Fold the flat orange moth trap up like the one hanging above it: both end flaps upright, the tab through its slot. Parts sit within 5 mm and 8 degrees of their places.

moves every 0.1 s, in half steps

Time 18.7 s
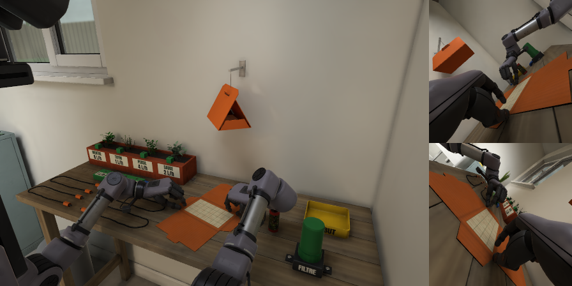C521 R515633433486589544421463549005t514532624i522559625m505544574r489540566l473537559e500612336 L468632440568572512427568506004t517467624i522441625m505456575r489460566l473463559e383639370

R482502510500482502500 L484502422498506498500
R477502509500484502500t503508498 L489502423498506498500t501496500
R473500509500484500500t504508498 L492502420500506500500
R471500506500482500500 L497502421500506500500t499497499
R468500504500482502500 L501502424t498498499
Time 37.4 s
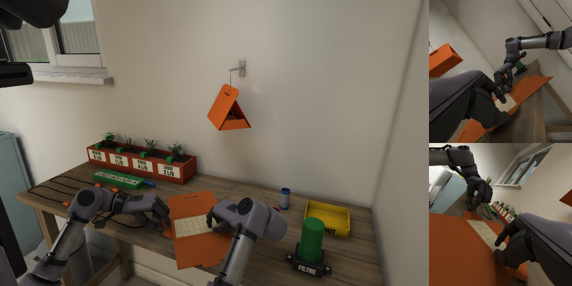C521 R498634412466586538442449564000t515539622i522559625m505544574r489540566l473537559e489634319 L460629411561579501421561497010t515473626i522441625m505456575r489460566l473463559e381647350

Rt500484504 L530486506t501489498
Rt500484503 L536496507t501488497
Rt500483503 L533506502t501492498
Rt500482503 L526508497t500497499
Rt500481504 L520512498t500498500
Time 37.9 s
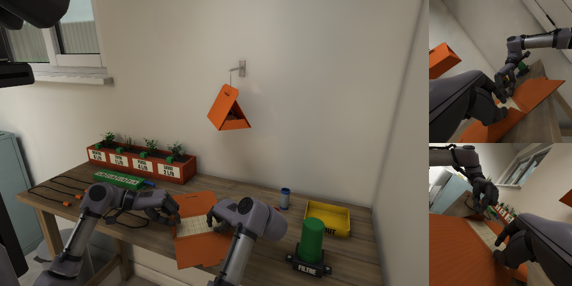C521 R499633412466586538442449564000t515538623i522559625m505544574r489540566l473537559e489634319 L468627412561579501421561497000t515462623i522441625m505456575r489460566l473463559e392646350

R497514496t500480504 L519516502t500500501
Rt500480504 L513520506t500501501
Rt499479503 L507522507500498500500t500502501
Rt499478503 L503516504t500504500
Lt500505501
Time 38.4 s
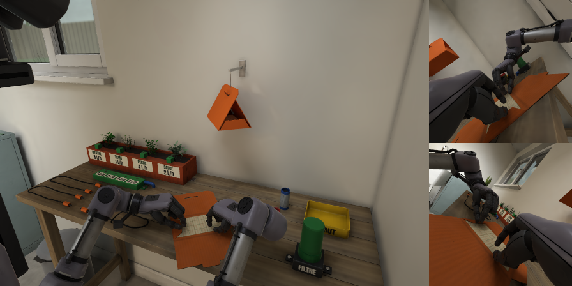C521 R498633413466586538442449564000t515537623i522559625m505544574r489540566l473537559e489634319 L471632413561579502421561497000t516462624i522441625m505456575r489460566l473463559e394646349

Rt500477503
L499502496t499505501
Rt499476503 Lt499505501
L497500496t499505501
Rt499475503 L492486491t499505501
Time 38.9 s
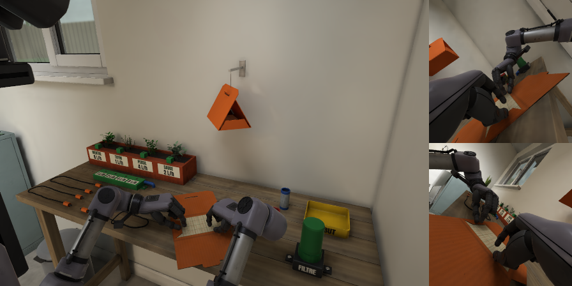C521 R498633413466586538442449563001t515536624i522559625m505544574r489540566l473537559e489634319 L472632413561579502421561497001t515465624i522441625m505456575r489460566l473463559e394646348

L481472487t499505501
Rt499475503 L452476483
Rt499474503 L427490482t500501500
L444498487t500498499
Rt499473503
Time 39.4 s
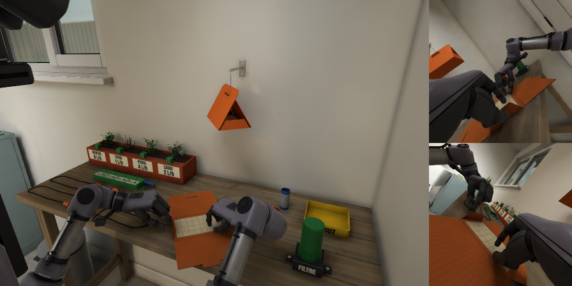C521 R498633413466586538442449563002t515535624i522559625m505544574r489540566l473537559e489633319 L460627411561579502421561497006t515469625i522441625m505456575r489460566l473463559e381647350

Lt500498500
hold
hold
hold
L497504495
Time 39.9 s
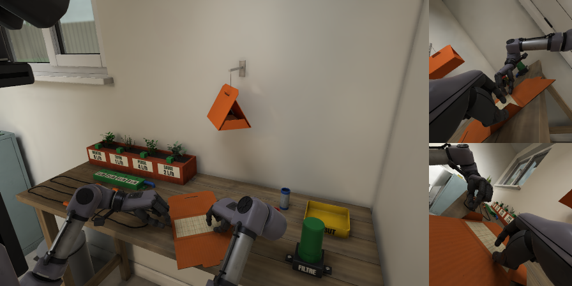C521 R498633413466586538442449563002t515534624i522559625m505544574r489540566l473537559e488634319 L460627411561579502421561497004t515467625i522441625m505456575r489460566l473463559e380647351

hold
Rt499473503
hold
hold
hold
L520506508
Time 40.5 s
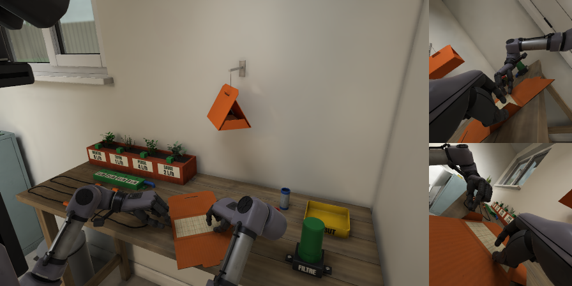C521 R498632413466586538442449563002t515534625i522559625m505544574r489540566l473537559e489633319 L460627411561579502421561497004t515467625i522441625m505456575r489460566l473463559e380648350

L540510517
Rt499473501 L545504513
L533498504
L525504501
Rt498474502 L521514502t500499499
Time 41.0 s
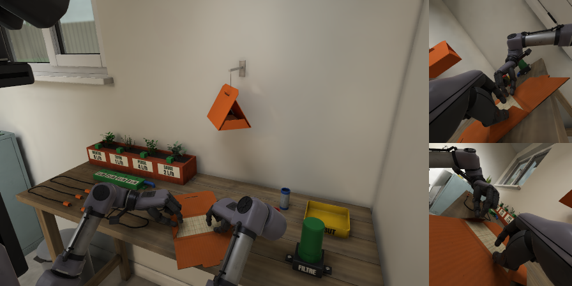C521 R498633413466586538442449563003t515534623i522559625m505544574r489540566l473537559e488634319 L470629414561579502421561497004t515468625i522441625m505456575r489460566l473463559e392646350

L515522503
L509526504t501498499
L502518502
hold
Rt499475503 Lt499502501
L499504496t499503501
hold
Lt499504501
Lt499505502
Rt499476503
Lt498506502
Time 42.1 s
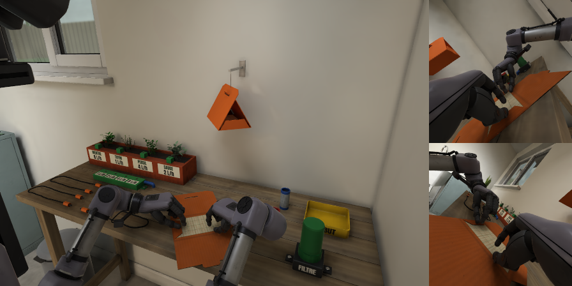C521 R498633413466586538442449563002t515534623i522559625m505544574r489540566l473537559e488634319 L471632415561579502421561497000t516464624i522441625m505456575r489460566l473463559e394645350

hold
Lt498507501
Lt498508501
hold
Rt499476504
Lt498508502
Rt499476503 Lt498509502
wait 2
Lt497510502
L497504496
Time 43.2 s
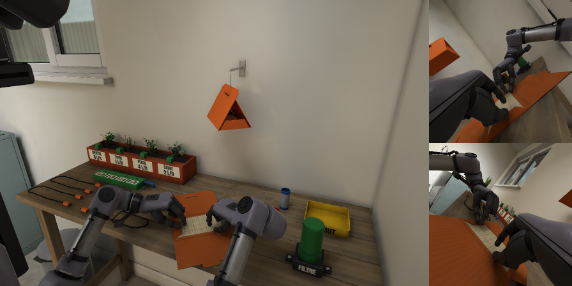C521 R498633413466586538442449563001t515535624i522559625m505544574r489540566l473537559e488634319 L471632415562579502421562497002t515465624i522441625m505456575r489460566l473463559e394645350

L495490493
L483476487t498510502
L452476483
Rt499475503 L425488482t501499499
L442498487t502493498
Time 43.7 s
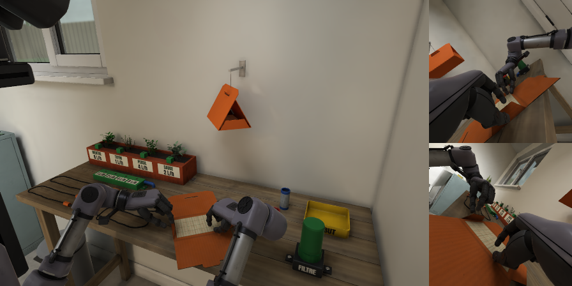C521 R498633413466586538442449563001t516535624i522559625m505544574r489540566l473537559e489634319 L462627412561579502421561497011t513475626i522441625m505456575r489460566l473463559e383647351

L478500492
Rt499475502 Lt501495499
hold
hold
hold
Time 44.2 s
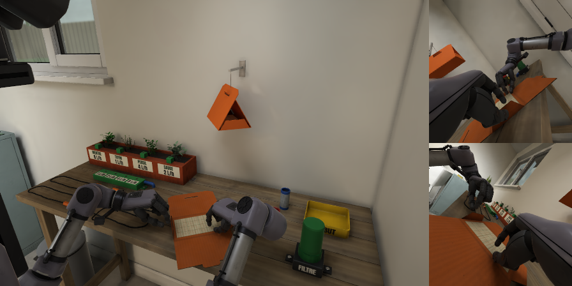C521 R498633413466586538442449563002t515534624i522559625m505544574r489540566l473537559e488634319 L460627412561579502421561497004t515467624i522441625m505456575r489460566l473463559e379647352

L501498536506502501500
L505494575512502500500
L513490595514502497500
Rt499475503 L524496589512502498500
L533500585512502500500
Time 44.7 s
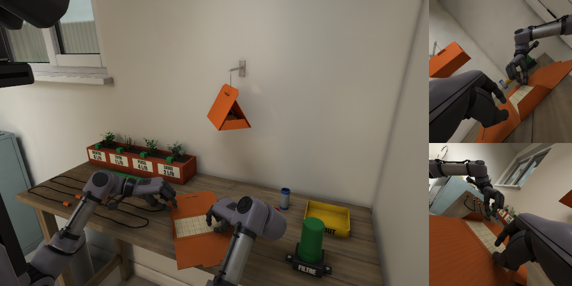C521 R498633413466586538442449563003t515534623i522559625m505544574r489540566l473537559e488634319 L464626432562578508422562505004t515467624i522441625m505456575r489460566l473463559e380641366

L539502586514502499500
L543506583514500497500
L544508579512500498500
Rt498476503 L548512578512500498500
L550512580514502497500
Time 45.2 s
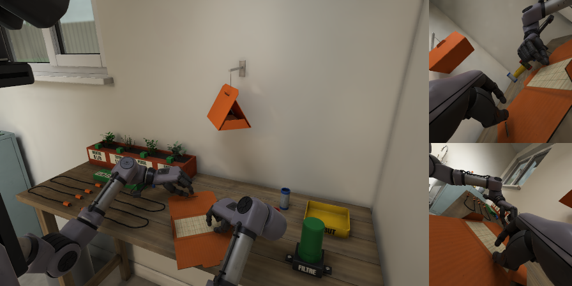C521 R498633413466586538442449564003t515534624i522559625m505544574r489540566l473537559e488634319 L476627455564575515424563513004t515467624i522441625m505456575r489460566l473463559e393629381

L550516576512502498500
L547516572512500498500
L541516563512500498500
L533518553510500498500
L520522531
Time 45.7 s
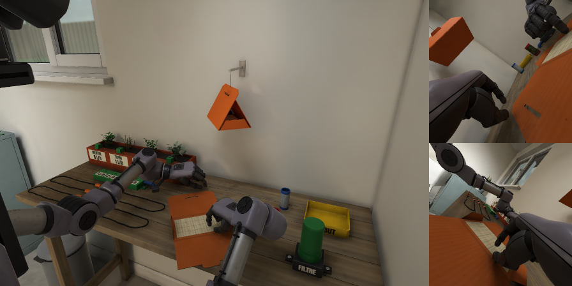C521 R498633413466586538442449564002t515534624i522559625m505544574r489540566l473537559e488634319 L487631472567572521425564520004t515467624i522441625m505456575r489460566l473463559e403608395

Rt498476503 L507524507
L502518487
Rt498477503 L502508481
L504502479
L503498483500500500500t501501501
